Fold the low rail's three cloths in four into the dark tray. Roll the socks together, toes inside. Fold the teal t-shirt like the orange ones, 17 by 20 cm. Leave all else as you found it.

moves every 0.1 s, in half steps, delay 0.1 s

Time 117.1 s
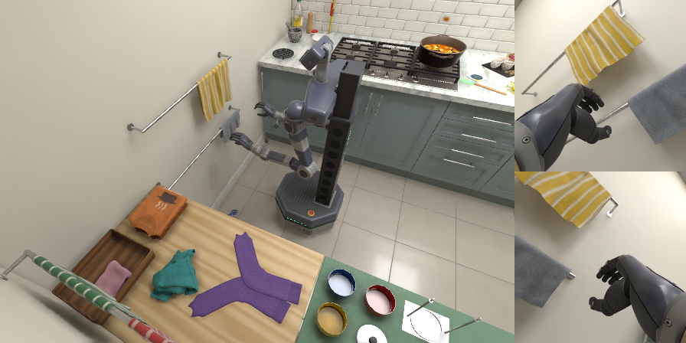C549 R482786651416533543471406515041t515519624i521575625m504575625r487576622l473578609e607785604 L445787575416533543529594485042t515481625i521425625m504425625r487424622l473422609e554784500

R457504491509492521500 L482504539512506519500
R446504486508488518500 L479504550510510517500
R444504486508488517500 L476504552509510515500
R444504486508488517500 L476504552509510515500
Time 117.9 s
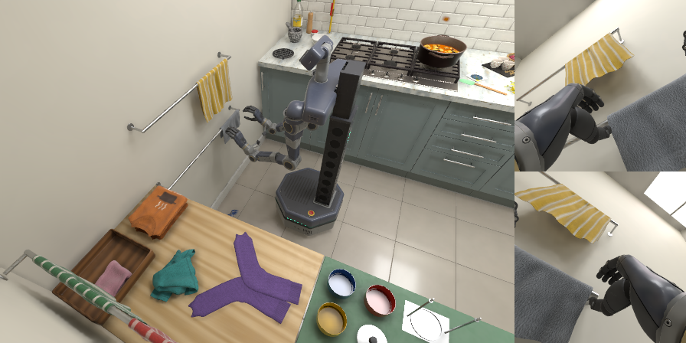C549 R458788645405501531499400500041t515519624i521575625m504575625r487576622l473578609e579789613 L434788596418501557501600499042t515481625i521425625m504425625r487424622l473422609e535789522

R471500501 L480500522
R482498506 L485498511
R483496508500500500500 L486496507
R483500508 L483498508
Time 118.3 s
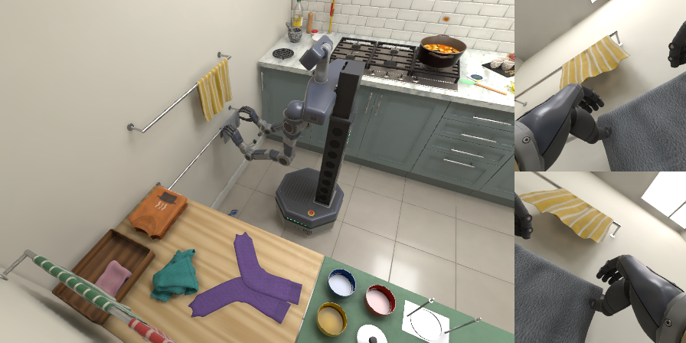C549 R451787645404496528503400498041t515519624i521575625m504575625r487576622l473578609e568787616 L430788601419496559497600502042t515481625i521425625m504425625r487424622l473422609e527787531

R483500508 L482498508
R483498508 L482500508
R483496508 L483498508
R483498508 L483498508
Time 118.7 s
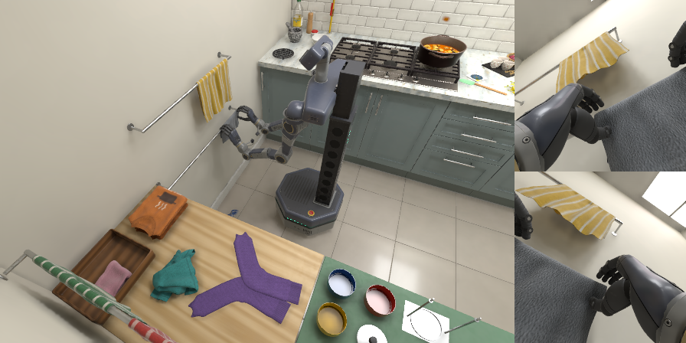C549 R447787647404497528503400499041t515519624i521575625m504575625r487576622l473578609e563786618 L426788603419497559497600502042t515481625i521425625m504425625r487424622l473422609e523786534

R483498510 L483498508
R488498507 L488496505
hold
L500498500
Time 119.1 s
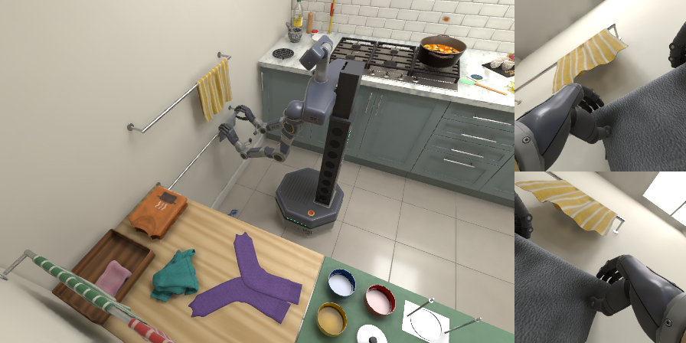C549 R444787649404497528503400499041t515519624i521575625m504575625r487576622l473578609e559784619 L422787605419497559497600502041t515481625i521425625m504425625r487424622l473422609e519785537

hold
hold
hold
hold
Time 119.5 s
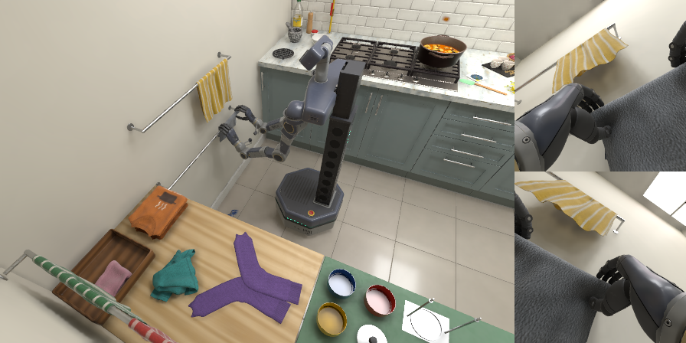C549 R444787649404497528503400499041t515519624i521575625m504575625r487576622l473578609e559784619 L422787605419497559497600501041t515481625i521425625m504425625r487424622l473422609e519785537

R500498500
hold
R500498500
hold
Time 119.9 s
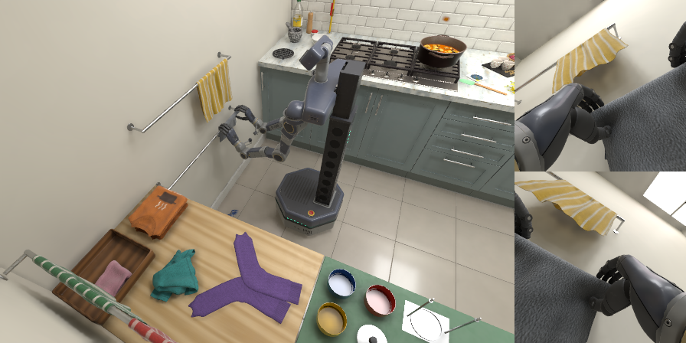C549 R444787649404497528503400499041t515519624i521575625m504575625r487576622l473578609e559784619 L422787605419497559497600502041t515481625i521425625m504425625r487424622l473422609e519785537

hold
hold
Rt500502500i500497500m500497500r500497500l500496500 Lt500496500i500503500m500503500r500504500l500503500
Rt500504500i500496500m500496500r500495500l500494500 Lt500494500i500505500m500504500r500505500l500505500
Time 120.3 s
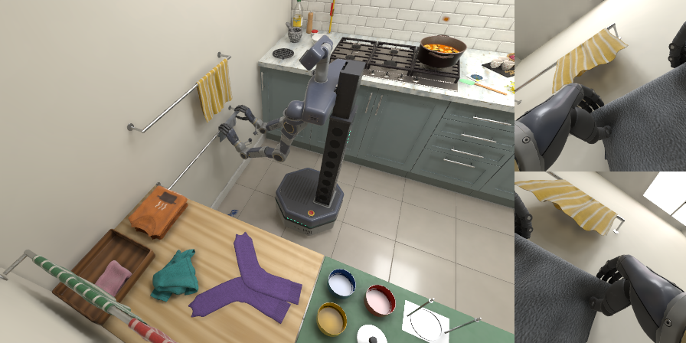C549 R444787649404497528503400499041t515519624i521575625m504575625r487576622l473577609e559784619 L422787605419497559497600502041t515481625i521425625m504425625r487424622l473422609e519785537

Ri500496500m500495500r500495500 Lm500504500r500505500
Rt500504500i500496500m500496500r500495500l500495500 Lt500495500i500505500m500504500r500505500l500505500
Ri500496500m500496500r500495500l500495500 Lt500496500i500504500m500504500r500505500l500505500
Rt500503500i500496500m500496500r500495500l500495500 Lt500495500i500504500m500504500r500505500l500505500
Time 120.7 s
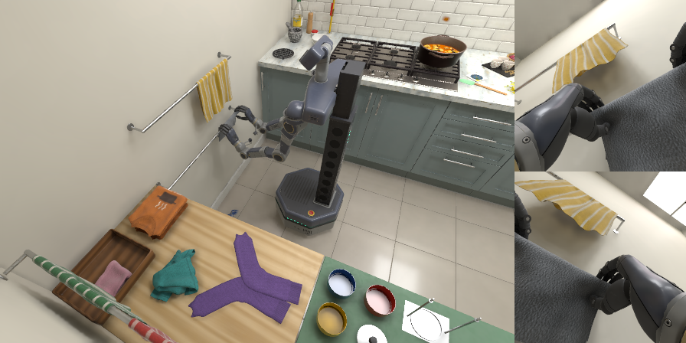C549 R444787649404497528503400499031t515523624i521569625m504569625r487569622l473570609e559784619 L422787605419497559497600502029t515475625i521431625m504430625r487431622l473428609e519785537

Rt500503500i500495500m500496500r500495500l500495500 Lt500495500i500505500m500504500r500505500l500505500
Rt499504500i500495500m500495500r500495500l500496500 L500500500t500495500i500505500m500505500r500505500l500505500
Ri500494500m500495500r500495500l500496500 Lt500495500i500506500m500505500r500505500l500505500
Rt500504500i500494500m500495500r500495500l500496500 Lt500494500i500507500m500505500r500506500l500505500
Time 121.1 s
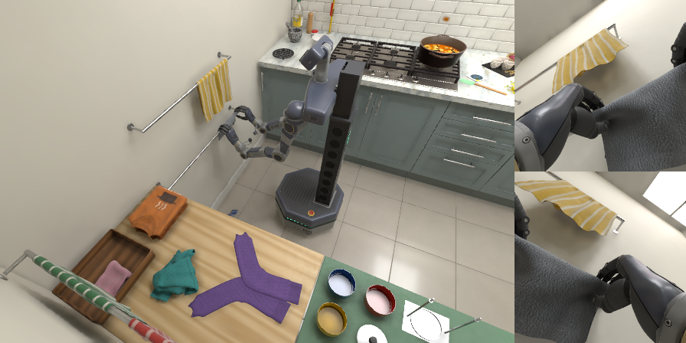C549 R444787649404496528503400498024t515527624i521566626m504565626r487564622l473564609e558784619 L422787605419497559497600502021t515470625i521434626m504434626r487437622l473435609e519785537

Rt500504500i500493499m500494499r501494500l500496500 Lt500494499i500508499m500506499r500506500l500505500
Rt500504500i500491499m500494499r501494500l500496500 Lt500497499i500503499m500507499r500500499l500505500
Rt500505500i500496499m500493499r500493499l500496500 Lm500507499l500505500
Rt500506500r500492499l500496500 Lt500494498i499506498m500503498r501503499l500501500
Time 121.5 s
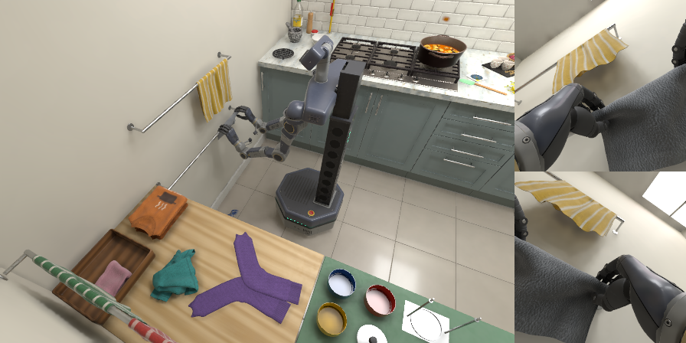C549 R444786649404496528504400498019t515529625i521563627m504562626r487560623l473559609e558784619 L422787605419496559497600502019t515470625i522436626m504436627r487439622l472440610e519785537

Rt500504499i499494498m500497499r500494499l499500500 Lt501488497i499509498m500504498r501501500l500502499
Rt501510497i499490498m500496498l500499500 Lt501483495i499512497m500505497r500502499l500503499
Rt501515495i499487497m500494497r501495498 Lt501481494i500513496m500506497r500503499l500502499
Rt501518495i499486496m501493497r501494498 Lr500502499
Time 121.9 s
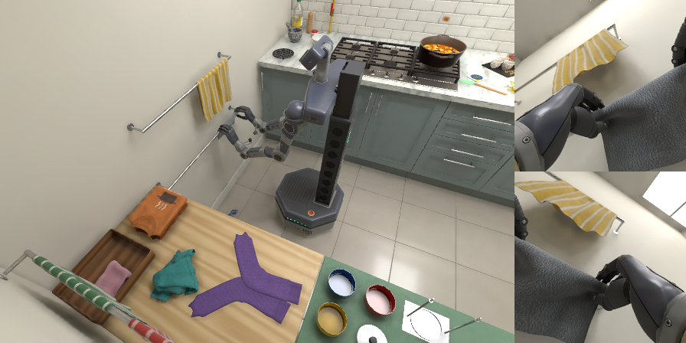C549 R444786649404496528504400498018t515530625i521563627m504561626r487557623l472559609e558784620 L422787605419496559497600501018t515469625i521437626m504436626r487440622l472441609e519785537

Lt501482495
Ll500501500
Ri500487496
hold
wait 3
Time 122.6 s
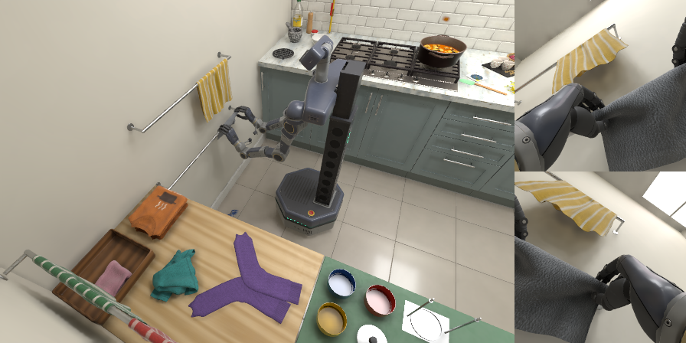C549 R444786649404496528504400498017t515530625i521562627m504561626r487556623l472559610e558784620 L422787605419497559497600501017t515468625i522437626m504436626r487439621l472440609e519785537

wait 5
L502502499
R505508497 L505502497
hold
R507508498 L507502496
R507508496
L509502496
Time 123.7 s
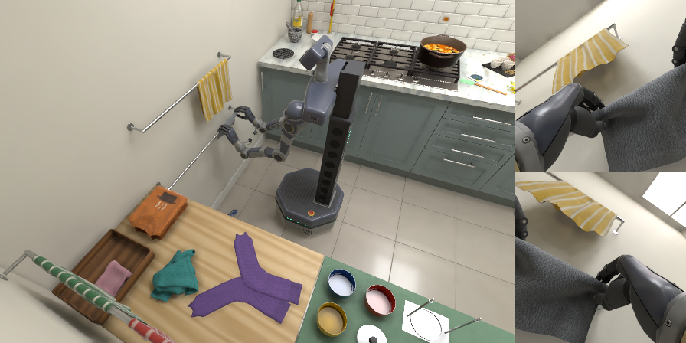C549 R444786649404496528504400498017t515530625i521563627m504561626r487556623l472559610e559784619 L422787605419497559497600501017t515468625i522436626m504436626r487439622l472440609e519785537

R510508494l500498499 L510502494
L510504494
R512508495 L512504495
Rl500499500 L512504493
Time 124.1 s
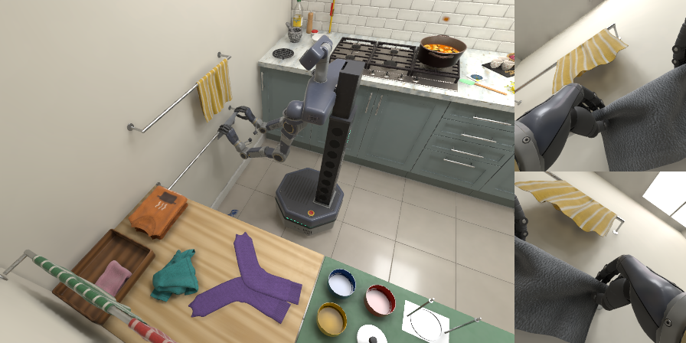C549 R444786649404496528504400498017t515530625i521563627m504561626r487556623l472559609e559784619 L422787605419497559497600501017t515468625i522436626m504436626r487439622l472440609e520785536

R514510493r501494497 L514502493
Ri499486496
R514510493 L512504495
R515510491m500492497 L512504495l500501500
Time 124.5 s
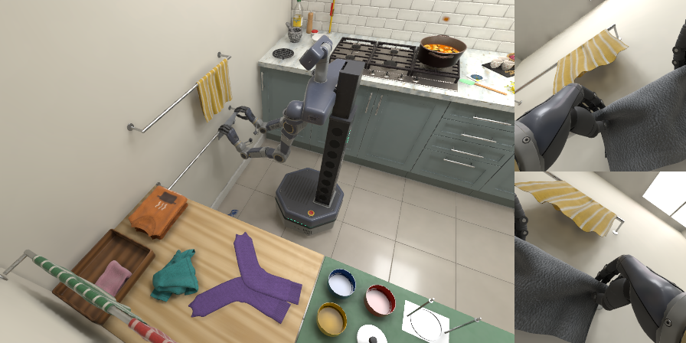C549 R444786649404496528504400498017t515530625i521563627m504562627r486557623l472559609e560784619 L423787605419497559497600501018t515469625i522436626m503435626r487439622l472441609e520785536

R517510492 L512504495
L509504496r500502499
R512510493r502493497l500499500 L507504498l500501500
R510510494 L502502499t501489497i499509498m501505499
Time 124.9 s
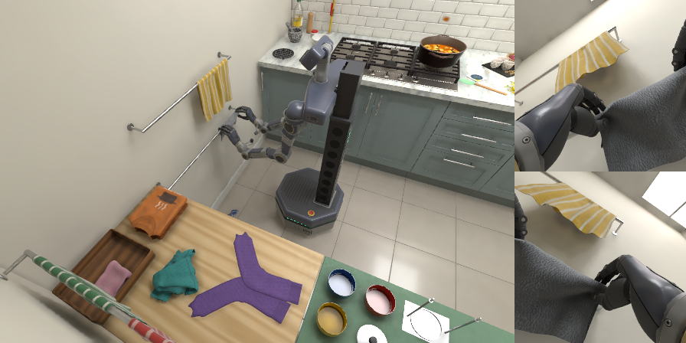C549 R446786648404496528504400498018t514529625i521562627m504562627r486559624l472558609e561785619 L425787604419496559497600502012t515464624i522439626m504437625r487440621l472442609e522786535

Lt501490497
R502510500t501513496i499490497r501495498l500499500 L498500501t501489496i499507498m500504499l500501500
Rt501506499i500494498m500494498r500497499 L500500500t501488496i499508498
R499508504t500503499m500494498 Lt501488495m500505498
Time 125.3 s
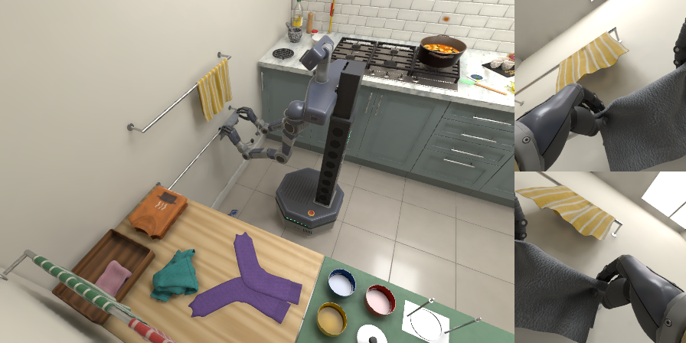C549 R448787647404495528504400498008t515537623i521558626m504562627r488556623l472557609e563785618 L426787603419497559497600502007t515462624i521441625m504438625r487441621l472443609e522786534

R500508502 L500500500t501489496i499508497l500501500
R500508502
R501510502 L500500500
R502510500i499494498 L502500500l500501500
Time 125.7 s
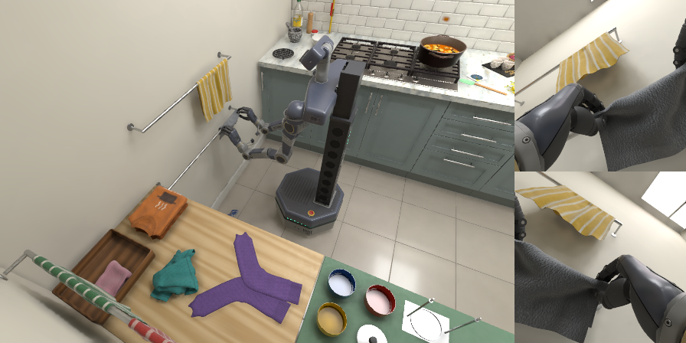C549 R448787647404495528504400498008t515537623i521558626m504562627r487556623l472556609e563785618 L426787603419497559497600502004t515459623i521442625m504440625r487441621l472444609e523786534

L502500499
R502508500 L502500499
R504508501r501496498 L504500499
R504508501 L504500499
